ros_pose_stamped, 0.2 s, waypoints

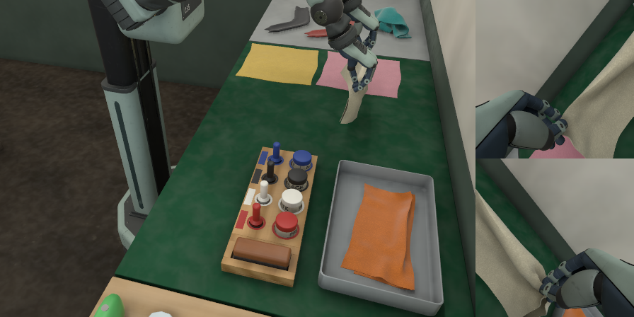R 600 -119 170, 0 -1 -100, 100 1 0, 0, tips 16 38 104, 18 48 107, 4 34 101, -11 38 102. L 597 75 170, 0 1 -100, -100 -2 0, 0, tips 19 -44 100, 18 -53 106, 4 -33 102, -11 -38 102. Base. Camera 571 -1021 681, -22 72 -66, 96 29 -1
right_pose: {position: {x: 0.5996, y: -0.1193, z: 0.1699}, orientation: {x: 0.702, y: 0.712, z: -0.003, w: 0.001}}
right_gripper: {position: 0.0000}
right_thumb: {thumb_x: 0.0159, thumb_y: 0.0376, thumb_z: 0.1037}
right_index: {index_x: 0.0177, index_y: 0.0483, index_z: 0.1066}
right_middle: {middle_x: 0.0042, middle_y: 0.0343, middle_z: 0.1015}
right_ring: {ring_x: -0.0108, ring_y: 0.0379, ring_z: 0.1022}
left_pose: {position: {x: 0.5971, y: 0.0755, z: 0.1701}, orientation: {x: -0.716, y: 0.699, z: 0.001, w: 0.003}}
left_gripper: {position: 0.0000}
left_thumb: {thumb_x: 0.0192, thumb_y: -0.0440, thumb_z: 0.0998}
left_index: {index_x: 0.0181, index_y: -0.0532, index_z: 0.1061}
left_middle: {middle_x: 0.0043, middle_y: -0.0327, middle_z: 0.1023}
left_ring: {ring_x: -0.0107, ring_y: -0.0380, ring_z: 0.1023}
base: {forward: 0.0000, left: 0.0000, turn_left: 0.000}

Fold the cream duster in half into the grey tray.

right_pose: {position: {x: 0.5951, y: -0.1190, z: 0.1795}, orientation: {x: 0.702, y: 0.712, z: -0.003, w: 0.000}}
right_thumb: {thumb_x: 0.0145, thumb_y: 0.0528, thumb_z: 0.0967}
right_index: {index_x: 0.0167, index_y: 0.0343, index_z: 0.1006}
right_middle: {middle_x: 0.0042, middle_y: 0.0365, middle_z: 0.1032}
right_ring: {ring_x: -0.0108, ring_y: 0.0378, ring_z: 0.1022}
left_pose: {position: {x: 0.5913, y: 0.0750, z: 0.1800}, orientation: {x: -0.716, y: 0.699, z: 0.001, w: 0.002}}
left_thumb: {thumb_x: 0.0143, thumb_y: -0.0483, thumb_z: 0.0978}
left_index: {index_x: 0.0175, index_y: -0.0406, index_z: 0.1019}
left_middle: {middle_x: 0.0044, middle_y: -0.0329, middle_z: 0.1025}
left_ring: {ring_x: -0.0107, ring_y: -0.0379, ring_z: 0.1023}
base: {forward: 0.0000, left: -0.0002, turn_left: 0.000}
